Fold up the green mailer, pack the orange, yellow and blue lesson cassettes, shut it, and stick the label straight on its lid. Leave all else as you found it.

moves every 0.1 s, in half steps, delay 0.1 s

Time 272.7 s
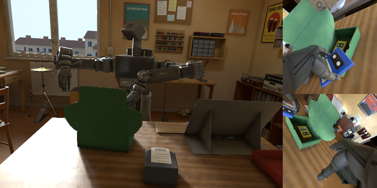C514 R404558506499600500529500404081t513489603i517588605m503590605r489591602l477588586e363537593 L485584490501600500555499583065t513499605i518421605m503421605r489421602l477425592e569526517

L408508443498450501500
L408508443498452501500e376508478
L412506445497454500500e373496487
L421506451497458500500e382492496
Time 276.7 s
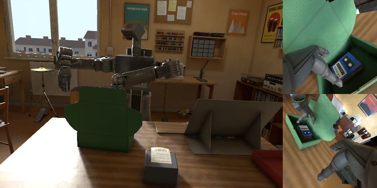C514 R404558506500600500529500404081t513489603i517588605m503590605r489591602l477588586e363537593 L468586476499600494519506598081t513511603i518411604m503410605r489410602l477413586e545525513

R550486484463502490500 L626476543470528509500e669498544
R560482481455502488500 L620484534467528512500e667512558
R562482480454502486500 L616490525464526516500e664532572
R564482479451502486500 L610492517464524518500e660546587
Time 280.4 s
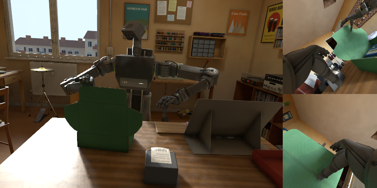C514 R446548454520538410508407463081t513489603i517588605m503590605r489591603l477588586e386570560 L530577483455567441541574553081t513511603i517411604m503410605r489410602l476412586e616540564

R503538508
R503544518
R503536528
R503524539
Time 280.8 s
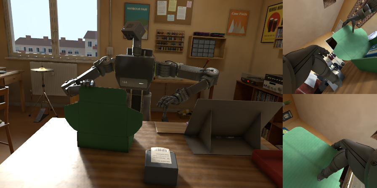C514 R447553455519538409508407463081t513489603i517589604m503590605r489591603l477588586e388573561 L530577483455567441541574553081t513511603i517411604m503410605r489410602l476412586e616540564

R505524548
R504528551500502500500e495514521
R504534554i500494503
R505544555508500501500i500491504l499501500
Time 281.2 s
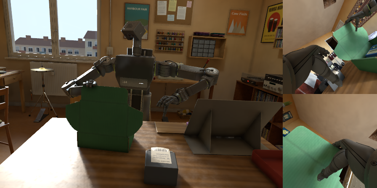C514 R448556464519537409507407464081t513489603i518597601m503590605r489591603l477589585e385576567 L530576483455567441541574553081t513511603i517411604m503410605r489410602l476412586e616540564

R504554554518500504500i500488505l499501500
R504562547528500505500i500484506r500498500
R501570536533500506500i500481507l500496503
R499564526536500506500i500481507l500495503
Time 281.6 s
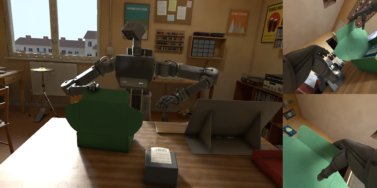C514 R449564473517547413509412454081t513489603i518592603m503590605r489590602l476590584e382575572 L530577483455567441541574553081t513511603i517411604m503410605r489410602l476412586e616540564

R498556521537498508500i500486504
R498550514535498507500l500499501
R496540508529500506500
R498506514521500505500i499492502
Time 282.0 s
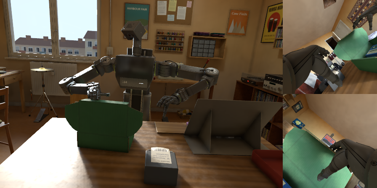C514 R449572476516563424513422439081t513489603i518585605m503590605r489590602l476588586e379571572 L530576483455567441541574553081t513511603i517411604m503410605r489410602l476412586e616540564

R500468527i499494502e490462480
R503434542i499496501e486454483
R503422549e487456485
R502440538i500499500e494468485
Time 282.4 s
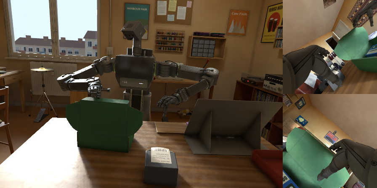C514 R449566480515567427514425435081t513489603i517582606m503590605r489590602l476588586e377566571 L530577482455567441541574553081t513511603i517411604m503410605r489410602l476412586e616540564

R502468523i500502499
Ri500504499
R498500504i500505499
Ri500505499
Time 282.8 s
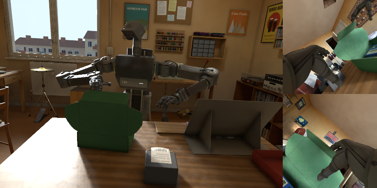C514 R450560484515567427514426434081t513489603i517585605m503590605r489590602l476588586e375562571 L530577483455567441541574553081t513511603i517411604m503410605r489410602l476412586e616540564

hold
R501494492507502500500t500505501i500493500m500494500r500494500l501497502
R512484472521506502500t500511501i500488501m500488500r500489500l501492504
R522474455535508504500t500511501i500487500m500488500r500488500l501492504
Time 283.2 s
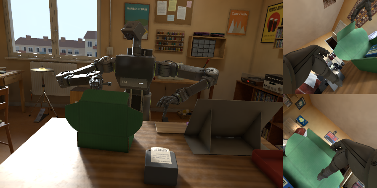C514 R450559483514568428513427433081t513492604i517583605m503587605r489586602l476586587e375561571 L530576483455567441541574553081t513511603i517411604m503410605r489410602l476412586e616540564

R529468447545510507500t500513500i500489500m500488500r500488500l500491504
R530464446546510509500t500512500i500496500m500489500r500490500l500490502
R532464448546510509500t500506500i500495500m500495500r500495500l500495502e572428397
R529464447545510507500t500501500i501500500r500496500l500496500e577416405
